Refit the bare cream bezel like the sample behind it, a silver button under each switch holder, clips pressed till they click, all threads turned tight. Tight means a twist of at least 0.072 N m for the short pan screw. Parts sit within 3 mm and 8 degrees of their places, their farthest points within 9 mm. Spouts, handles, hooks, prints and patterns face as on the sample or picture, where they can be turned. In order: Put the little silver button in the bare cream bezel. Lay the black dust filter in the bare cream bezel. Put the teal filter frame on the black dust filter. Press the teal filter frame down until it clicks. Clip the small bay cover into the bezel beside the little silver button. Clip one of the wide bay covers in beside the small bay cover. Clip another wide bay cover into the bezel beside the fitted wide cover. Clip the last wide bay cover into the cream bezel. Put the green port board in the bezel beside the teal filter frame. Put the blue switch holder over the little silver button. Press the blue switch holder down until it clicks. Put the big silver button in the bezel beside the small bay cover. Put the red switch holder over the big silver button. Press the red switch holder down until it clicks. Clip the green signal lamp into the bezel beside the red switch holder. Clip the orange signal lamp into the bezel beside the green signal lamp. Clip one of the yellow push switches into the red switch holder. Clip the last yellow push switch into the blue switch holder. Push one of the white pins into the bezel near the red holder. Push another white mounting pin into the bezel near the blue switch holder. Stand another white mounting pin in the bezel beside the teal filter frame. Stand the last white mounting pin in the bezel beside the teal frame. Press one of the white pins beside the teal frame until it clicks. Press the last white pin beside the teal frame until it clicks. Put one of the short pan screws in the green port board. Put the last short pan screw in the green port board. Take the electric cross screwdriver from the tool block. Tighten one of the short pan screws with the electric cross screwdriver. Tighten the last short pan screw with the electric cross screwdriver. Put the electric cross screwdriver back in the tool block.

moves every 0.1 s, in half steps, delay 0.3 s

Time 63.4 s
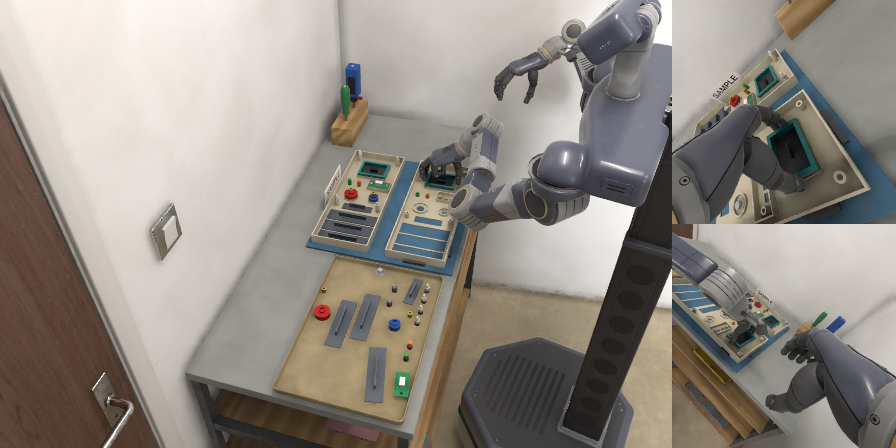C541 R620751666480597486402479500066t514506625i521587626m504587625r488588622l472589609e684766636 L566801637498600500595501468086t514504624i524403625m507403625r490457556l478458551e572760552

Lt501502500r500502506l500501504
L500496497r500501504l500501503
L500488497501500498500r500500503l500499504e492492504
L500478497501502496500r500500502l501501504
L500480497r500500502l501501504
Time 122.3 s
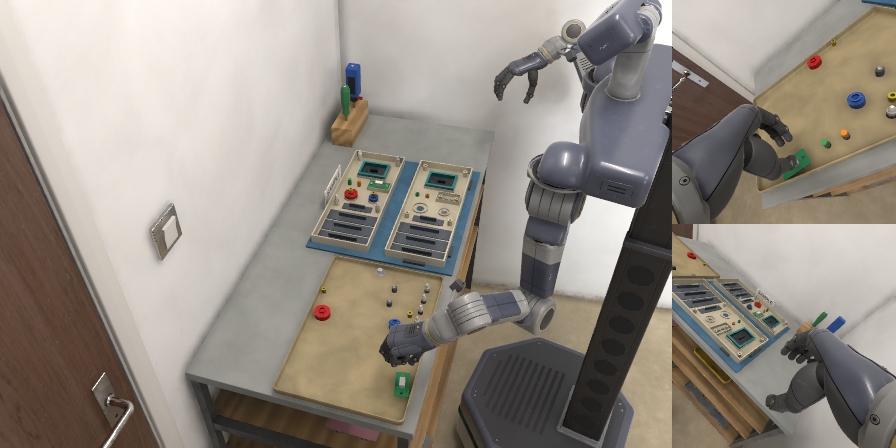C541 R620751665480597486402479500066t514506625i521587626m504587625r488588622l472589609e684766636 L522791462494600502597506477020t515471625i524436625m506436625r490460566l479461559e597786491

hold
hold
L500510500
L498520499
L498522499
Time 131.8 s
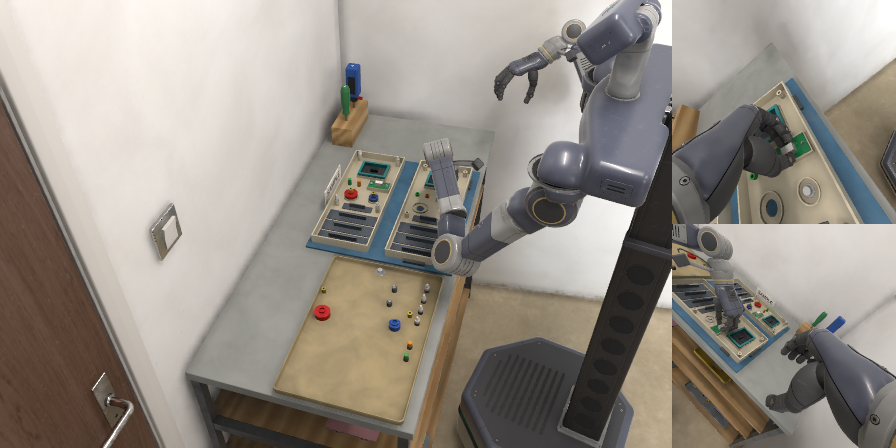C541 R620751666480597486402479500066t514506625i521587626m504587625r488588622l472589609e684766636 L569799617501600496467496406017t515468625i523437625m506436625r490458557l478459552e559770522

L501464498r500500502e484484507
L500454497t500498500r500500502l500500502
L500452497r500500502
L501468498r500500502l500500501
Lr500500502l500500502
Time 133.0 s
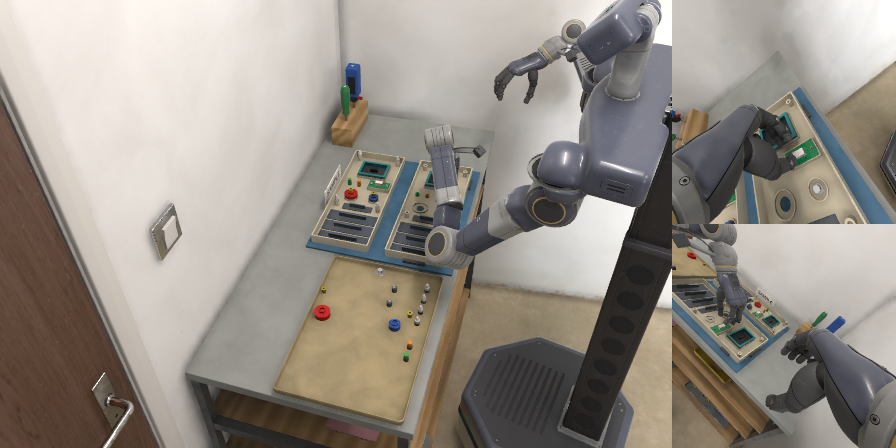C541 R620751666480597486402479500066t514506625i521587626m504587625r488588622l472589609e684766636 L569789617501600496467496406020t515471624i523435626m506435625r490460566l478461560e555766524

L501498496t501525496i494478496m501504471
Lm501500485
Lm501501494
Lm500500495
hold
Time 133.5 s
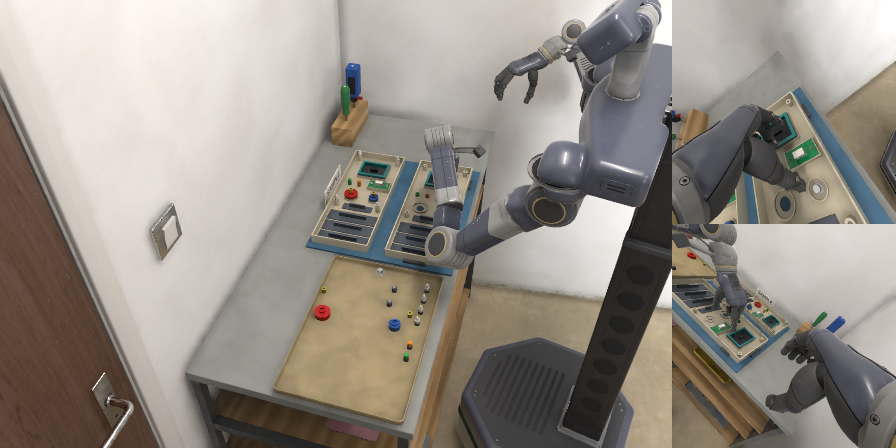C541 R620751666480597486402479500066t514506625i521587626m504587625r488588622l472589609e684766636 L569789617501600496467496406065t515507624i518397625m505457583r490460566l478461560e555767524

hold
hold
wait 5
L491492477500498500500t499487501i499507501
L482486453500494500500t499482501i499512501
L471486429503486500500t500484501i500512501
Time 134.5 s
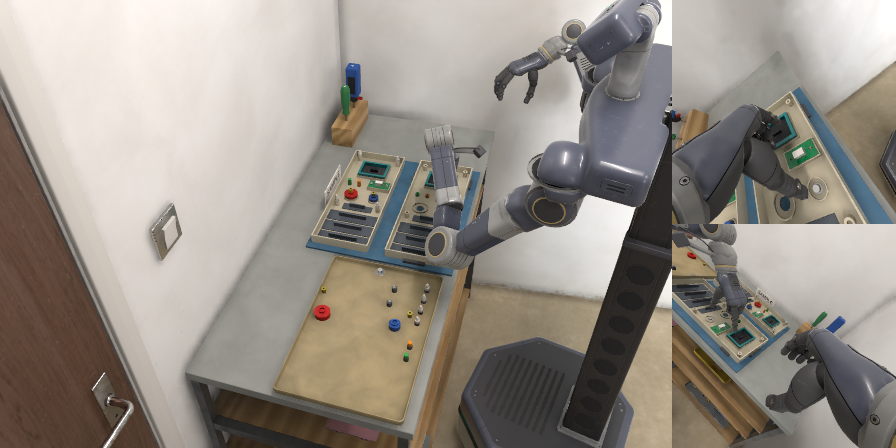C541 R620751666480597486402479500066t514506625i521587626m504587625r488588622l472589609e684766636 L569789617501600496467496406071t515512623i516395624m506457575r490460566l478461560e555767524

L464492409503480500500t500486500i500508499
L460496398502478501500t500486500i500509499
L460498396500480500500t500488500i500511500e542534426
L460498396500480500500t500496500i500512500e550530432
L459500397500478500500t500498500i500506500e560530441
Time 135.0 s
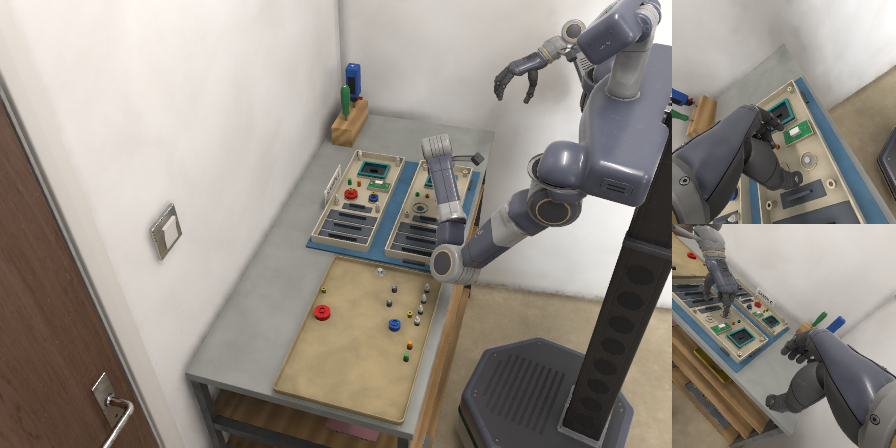C541 R620751666480597486402479500066t514506625i521587626m504587625r488588622l472589609e684766636 L563787603502600497476498403045t515493624i515410626m506457575r490460566l478461560e558772512

L460500396500478500500t500499500i500505500e567528455
L460500396500478500500t500498500i500504500e568524466
L459500397500478503500t500499500i500503500
L459500397499480502500t501493499i501508499m500500498r500500499l501499498
L458502394500480500500t500498500i500503500m500500499r499500500l501500500
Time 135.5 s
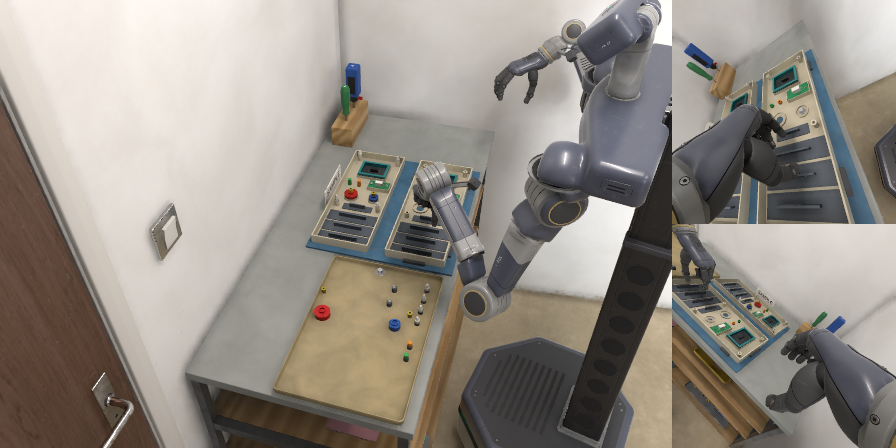C541 R620751666479597486402479500066t514506625i521587626m504587625r488588622l472589609e684766636 L552786575502600499497500400028t515482624i515423625m506457574r490460566l478461560e574781495

L458502394500478500500t501492499i501509499m500500498r500500498l500500499
L460500396500478500500t500502500i499497500m500500501r500500501l500500501
L460500396500480500500
L459500397502478501500r500500501
L459500397500478503500t500502501
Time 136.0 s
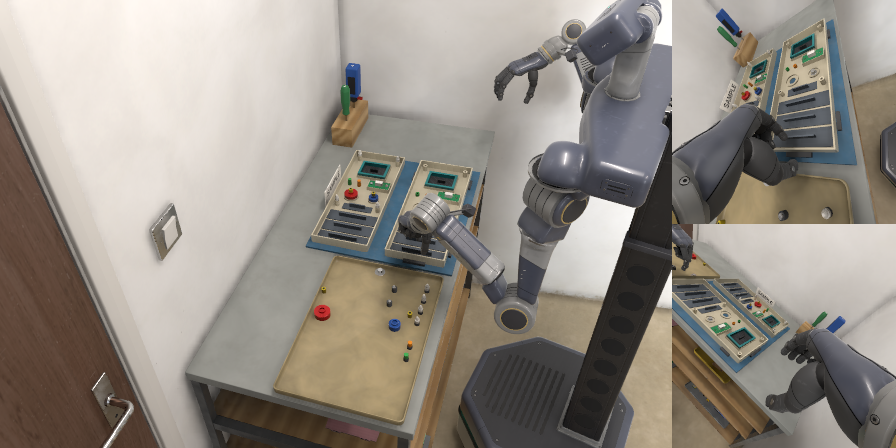C541 R620751665480597486402479500066t514506625i521587626m504587625r488588622l472589609e684766636 L540786548501600501517501402019t515477624i516430625m506457573r490460565l479461559e591785492

L459504397499478502500
L460508398500478500500e494494474
L462518402502480501500
L466530411500480503500
L478540437499486502500
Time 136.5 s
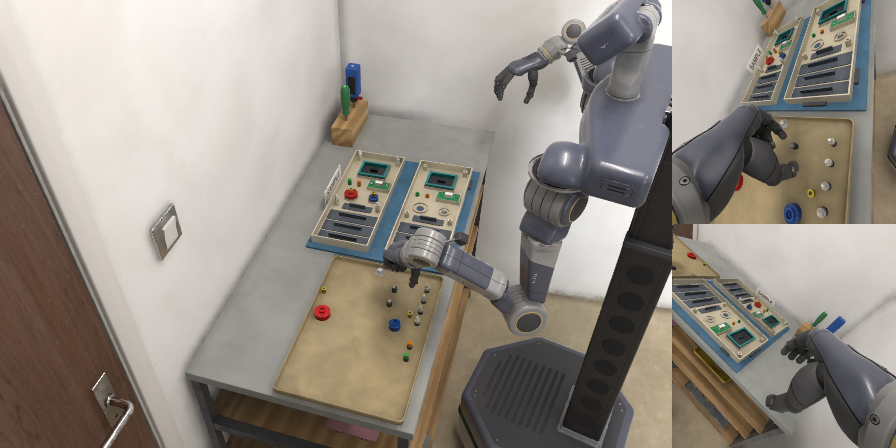C541 R620751665480597486402479500066t514506625i521587626m504587625r488588622l472589609e684766636 L528787520499600503537503407023t515480624i515426625m506457574r490460566l479461560e593785491

L488542464500492500500
L494528485500496500500
hold
hold
hold
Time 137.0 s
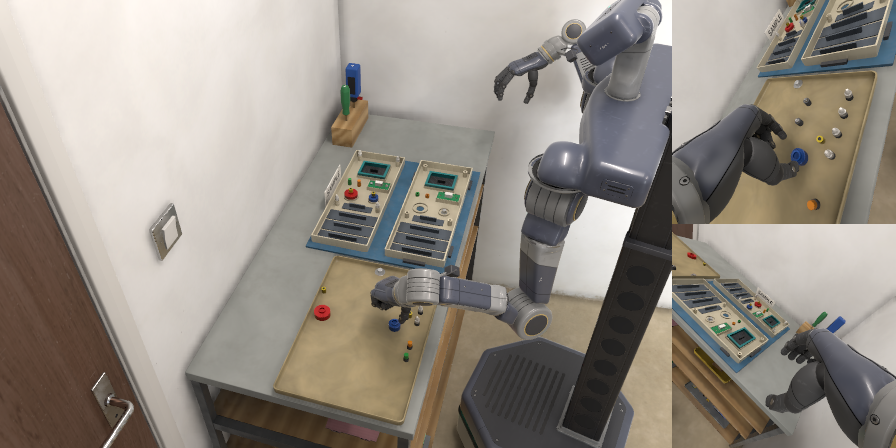C541 R620751665480597486402479500066t514506625i521587626m504587625r488588622l472589609e684766636 L521795501499600504550504414023t515480625i515426625m506457574r490460566l479461560e594785489

hold
hold
L502500501
hold
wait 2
L503514497
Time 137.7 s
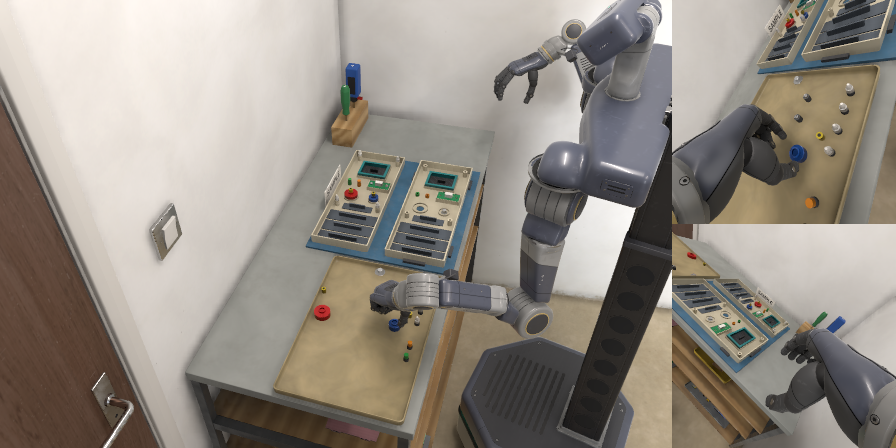C541 R620751665480597486402479500066t514506625i521587626m504587625r488588622l472589609e684766636 L520797501498600503551503414023t515480625i515426625m506457574r490460566l479461560e594785489

L503526497
L503530497
L503526497
L503516500
hold
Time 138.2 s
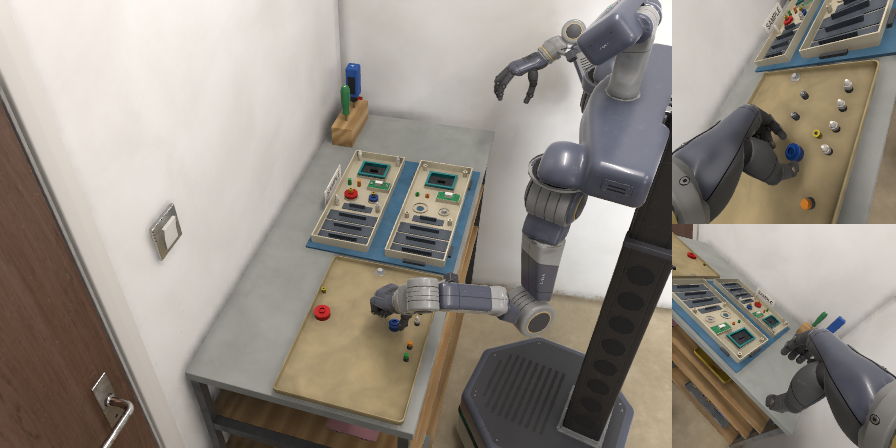C541 R620751665480597486402479500066t514506625i521587626m504587625r488588622l472589609e684766636 L520800501498600503551504414023t515480625i515426625m506457574r490460566l479461560e596786491

L501500498
Lt500495500i500503501
Lt500494500i500510501
Lt500494500i500505500
Lt500495500i500507500
Lt500498499i500505499
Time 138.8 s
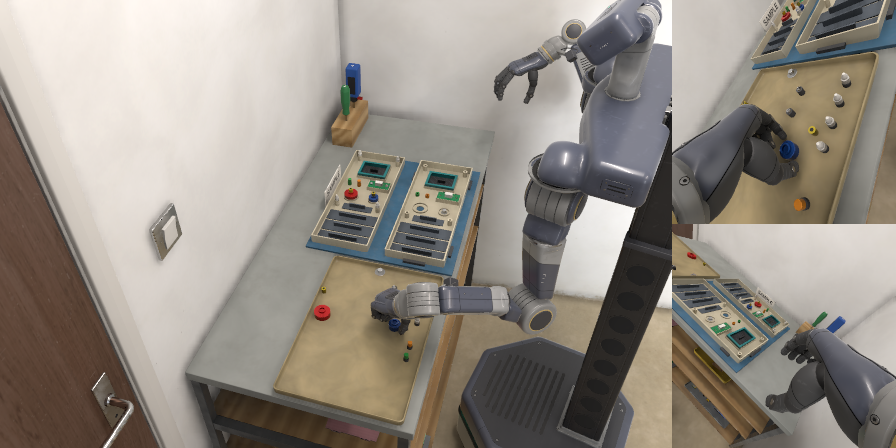C541 R620751665480597486402479500066t514506625i521587626m504587625r488588622l472589609e684766636 L521803501498600503551503414022t515479625i515427625m506457574r490460566l479461560e597786493

Lt500493498i501511497m500500499r500500499l500500499
Lt501488496i502515495m500500497r500500497l500500497
Lt501485496i502515495l501500497
Li502513496m500500497r500500497
Lm500500497r500500497l501499497
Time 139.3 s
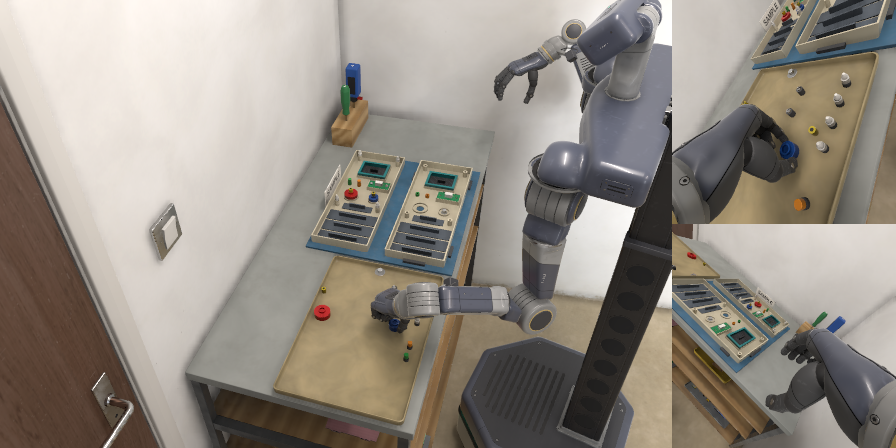C541 R620751665480597486402479500066t514506625i521587626m504587625r488588622l472589609e684766636 L521803501498600503551503414013t515474624i515435626m506457574r490460566l479461560e597786493

Lm500500497r500500497
Lm500500497r500500497l500500498
Lm500500497r500500497l500500498
L501496498
L501480498m500500497r500499498l500499498
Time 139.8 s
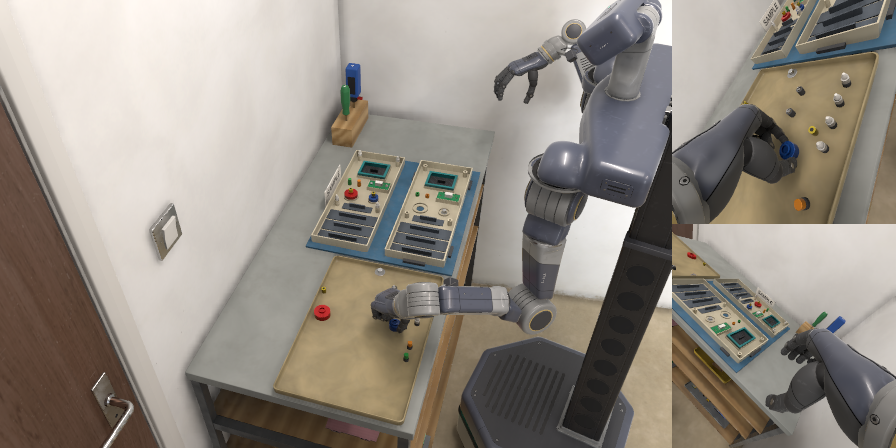C541 R620751665480597486402479500066t514506625i521587626m504587625r488588622l472589609e684766636 L521803501498600503551503414013t515474624i515436625m506457569r490460561l479460555e597786493

L502460501
L507440519500506500500
L518432541500512500500m500499498r499499499l500499499
L530444567500516500500
L538464585500518500500
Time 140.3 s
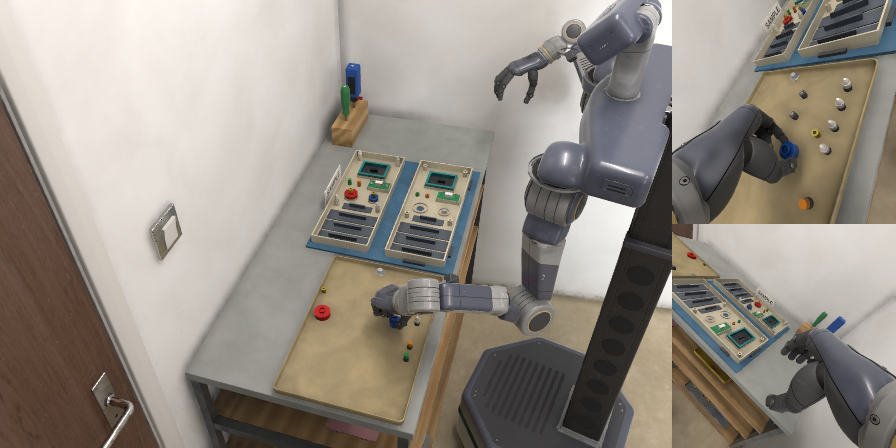C541 R620751665480597486402479500066t514506625i521587626m504587625r488588622l472589609e684766636 L521799501498600503551504414013t515474624i515436625m506457564r491459558l479459552e596786491

L543480594500518500500t502485496m500499500r500499499
L544492597500518500500
L541498597501518498500
L541500597503518500500e506502508
L542498596502518501500
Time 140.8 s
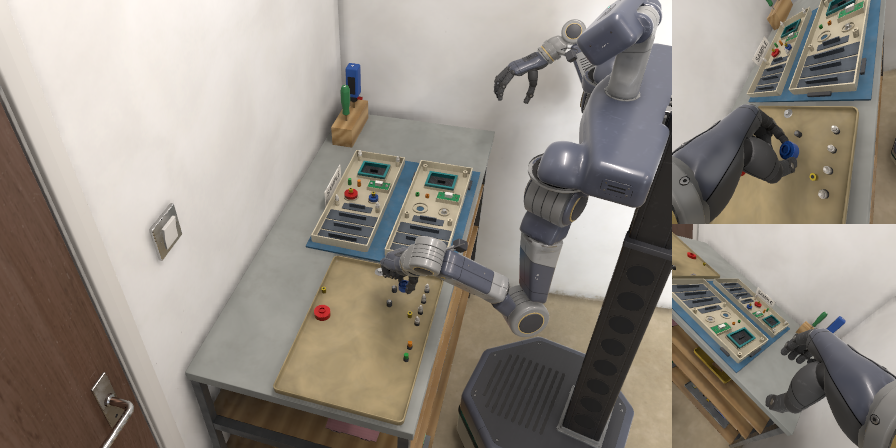C541 R620751665480597486402479500066t514506625i521587626m504587625r488588622l472589609e684766636 L529786520498600502538503408013t515474624i515436625m506455563r490458557l478458551e593785491

L542498596502518501500
L544500597503518500500
L542500596501518498500
L541500597500518500500
L541498597502518501500
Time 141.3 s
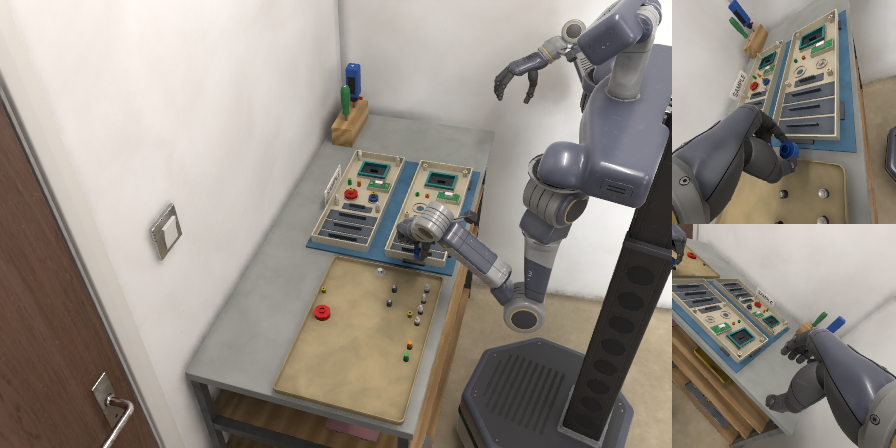C541 R620751665480597486402479500066t514506625i521587626m504587625r488588622l472589609e684766636 L540786547499600503521503402013t515474624i515436625m506455563r490458556l478458551e594786494

L542500596503518500500
L542500596503518500500
L541502597502518501500e424474528
L539508596502518501500
L536520591501518498500
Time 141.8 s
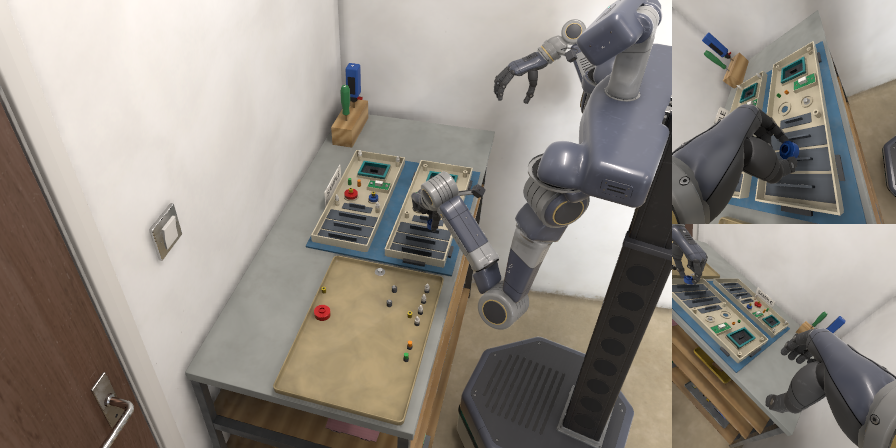C541 R620751666480597486402479500066t514506625i521587626m504587625r488588622l472589609e684766636 L552786574500600503504503400013t515473624i515436625m506455563r490458556l478458551e581784495

L534532581501518498500
L521542552503512500500
L509546523503506500500
L502530504
L500510497
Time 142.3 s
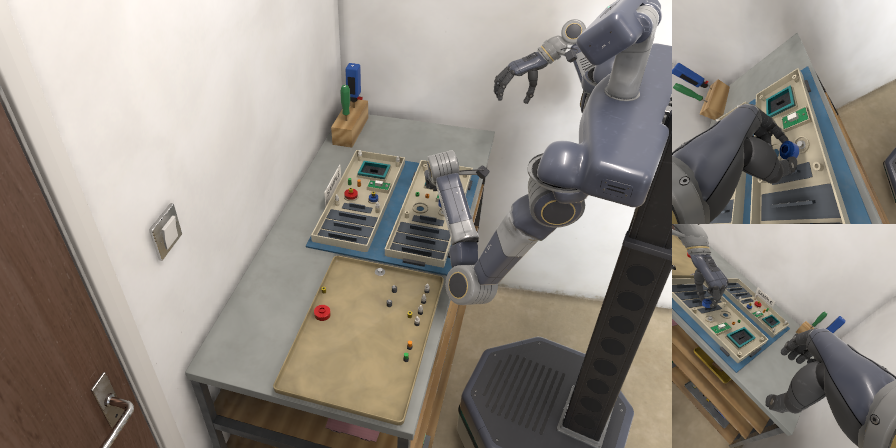C541 R620751666480597486402479500066t514506625i521587626m504587625r488588622l472589609e684766636 L563791599501600502487502401013t515473624i515436625m506455563r490458556l478458551e565777506

L498500496502500501500
hold
L501500498
L498506499
L498514499
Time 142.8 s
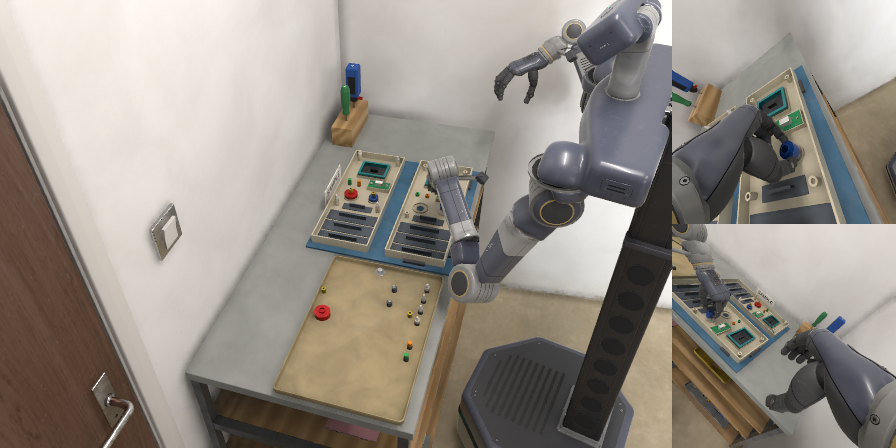C541 R620751665480597486402479500066t514506625i521587626m504587625r488588622l472589609e684766636 L564797603501600503484503401013t515473624i515436625m506455563r490458556l478458551e567778506

L498512499
L498510499
L500510497
L503512497
hold
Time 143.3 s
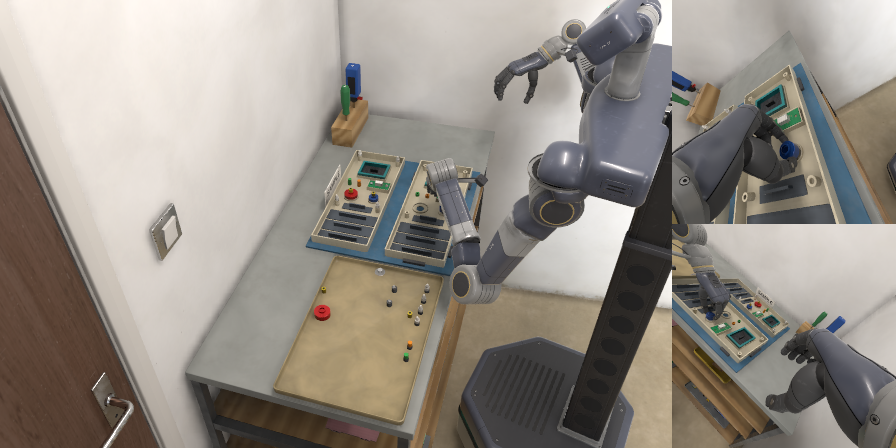C541 R620751666480597486402479500066t514506625i521587626m504587625r488588622l472589609e684766636 L564799603500600503484503401013t515473624i515436625m506455563r490458556l478458551e568779506

L500502497
hold
hold
Lt501489498i502510498r500499500
L500498497t500496499i500504499
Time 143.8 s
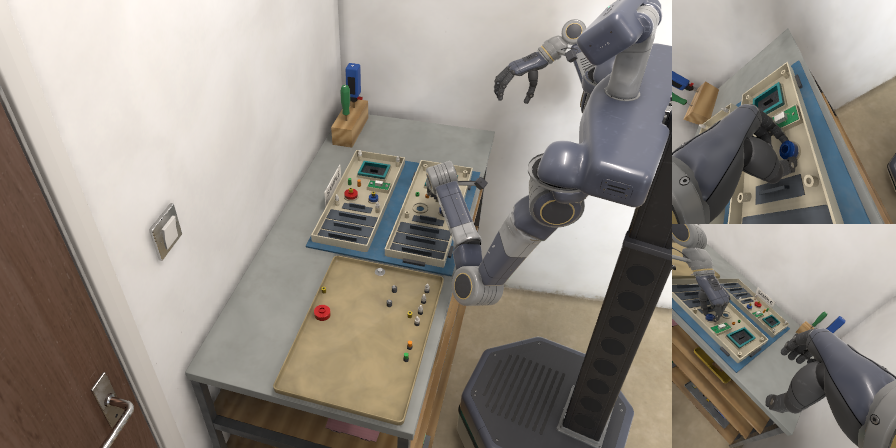C541 R620751666480597486402479500066t514506625i521587626m504587625r488588622l472589609e684766636 L564802603500600503484503401013t516473624i515436625m506455563r490458556l478458551e569779505

Lt500501500i500499500r500501500
Lt500502500i500498500r500501500
Lt500503500i500497500
Lt500504500i500497500
Li500496500
L501498498t500501500m500501505r500502503l500502504
L501496498i500497500m500501506r500501506l500501503
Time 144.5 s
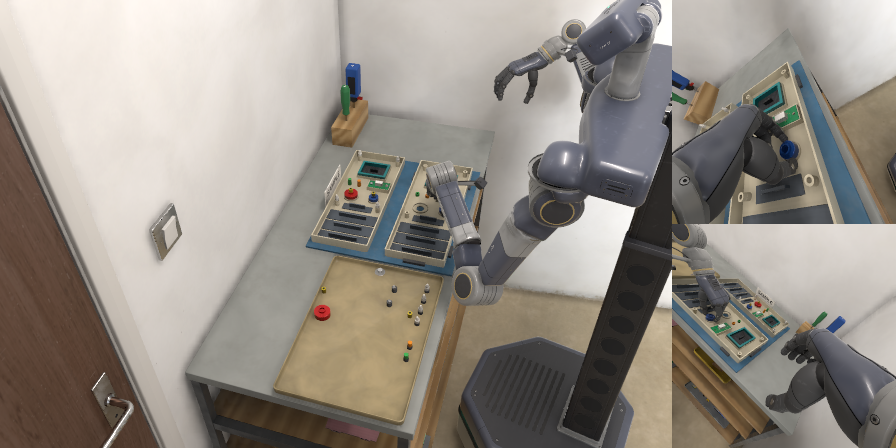C541 R620751666480597486402479500066t514506625i521587626m504587625r488588622l472589609e684766636 L564802603500600503484503401018t515476624i515432625m506455563r490458556l478458551e569779505

L501480498497500500500m500500506l500501506
L501466498494500500500m500500506r500500503l501501504
L501472498494500500500t500501500m500500502r500500502l501501504
L503488497m500500502r500500502
Lm500500502r500500502
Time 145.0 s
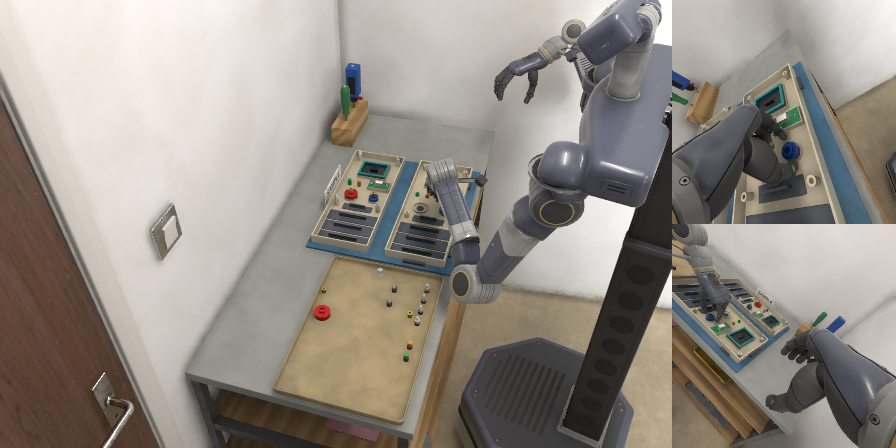C541 R620751666480597486402479500066t514506625i521587626m504587625r488588622l472589609e684766636 L564799603500600502484502401021t515478624i515428625m506456569r490460562l478460556e568779506

Lr500500502l500500501
Lt500497500i500505500m500501502r500500502
Lt500496500
Li500505500m500500501
Lt500497501i500506500
Lt500497501i500506500
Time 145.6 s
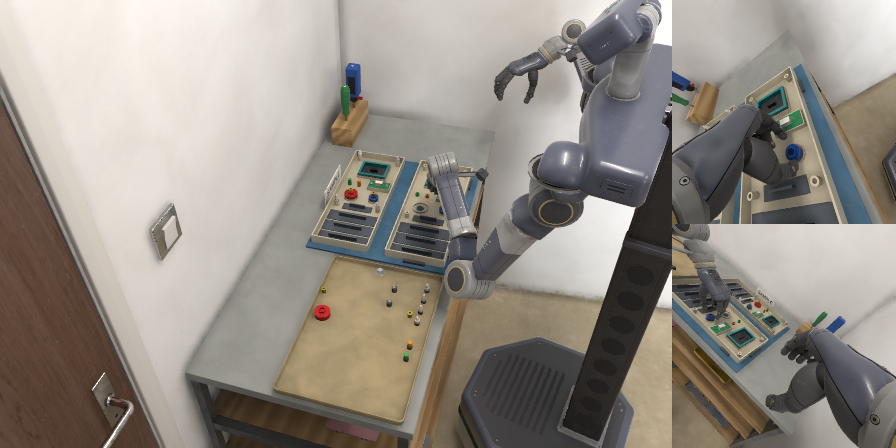C541 R620751665480597486402479500066t514506625i521587626m504587625r488588622l472589609e684766636 L564796603500600500484500401021t515478624i515428626m506456573r490460565l479461559e565777508

L500498497t499496500i500506500
Lt500494500i501506500
Lt500494500i501506500
Lt500495500i501505500
Lt500494500i500503500
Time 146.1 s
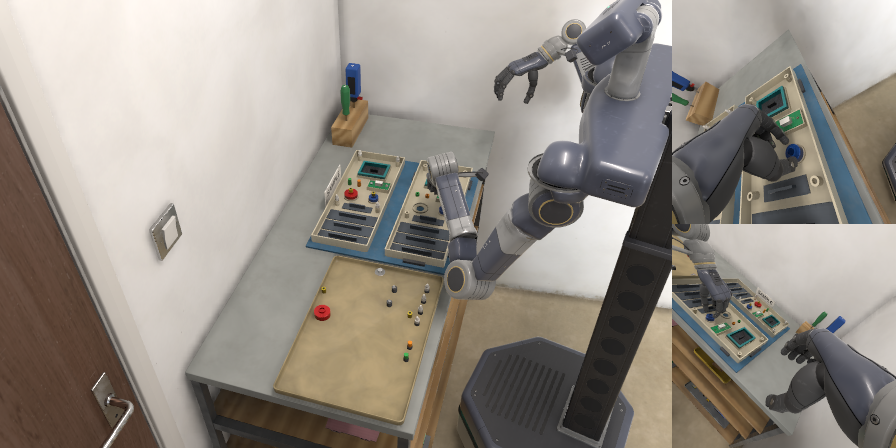C541 R620751666480597486402479500066t514506625i521587626m504587625r488588622l472589609e684766636 L564797603500600500484500401011t515473625i515437626m506456574r490460566l479461560e565777508

Lt500498499i500502499
Lt501490497i502510497m500500499r500500499l500500499
Lt500498500i499500500m499500500r499500500l501500500
L501502498i499497501
L501506498t499501501i499496501r500500501
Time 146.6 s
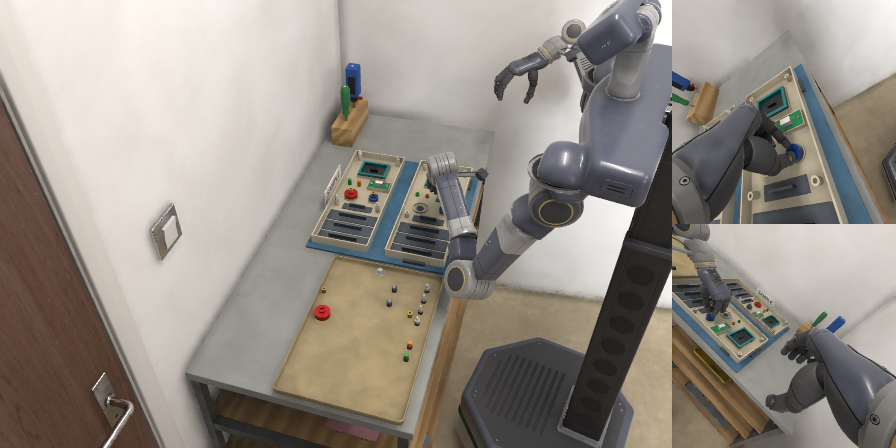C541 R620751666480597486402479500066t514506625i521587626m504587625r488588622l472589609e684766636 L564796603500600500484500401000t515465625i516444626m506456574r490460566l479461560e565777508

L501512496
L500514494m501500500
L501516493
L501522493
L500522494t500501500
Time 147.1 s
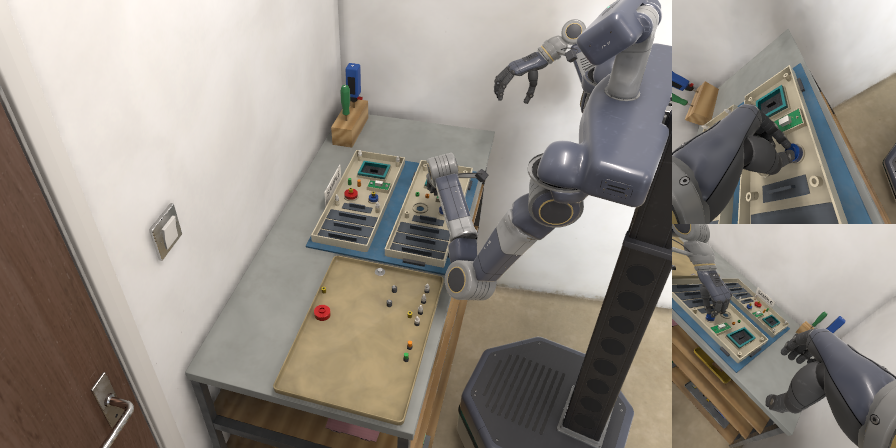C541 R620751666480597486402479500066t514506625i521587626m504587625r488588622l472589609e684766636 L564798603500600500484500401000t515462624i516445625m506456574r490460566l479461560e566777507

L498522493
hold
Lt500502501
L500516494
L500498497497498500500
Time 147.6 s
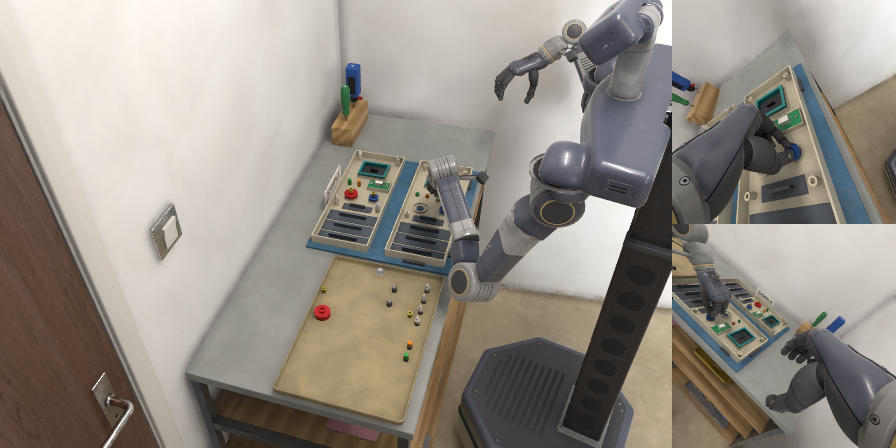C541 R620751665479597486402479500066t514506625i521587626m504587625r488588622l472589609e684766636 L564798603500600501484501401000t515461624i516444625m507456574r490460566l479461560e567778507

L498476496497496500500t500507501i499494501e482490506
L487456484500484500500t500513500i498488500e484490500
L476448469502472501500t500509500i499491500
L466458456503466500500
L460474448501464498500
L457486445500464500500
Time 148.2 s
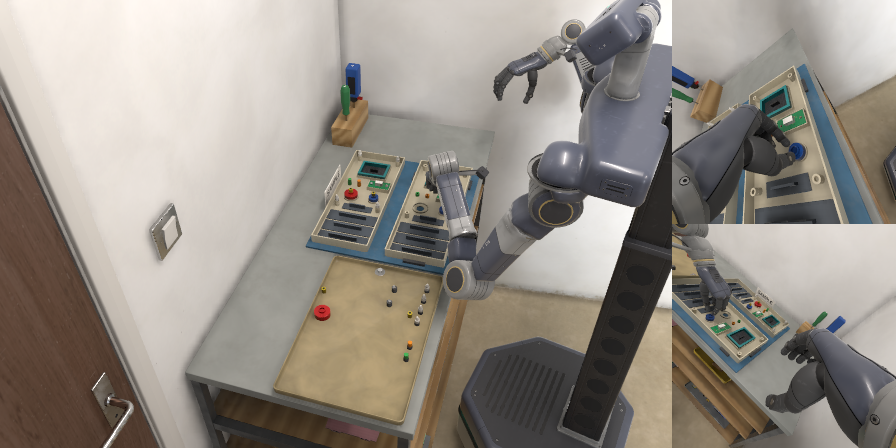C541 R620752666480597486402479500066t514506625i521587626m504587625r488588622l472589609e684766637 L563794602500600500489500401005t515468625i515439626m507456574r490460566l479461560e564777507

L454492446502464501500
L454496446502464501500t500499500
L454498446500466500500
L456498444500466500500
L454498443502464501500
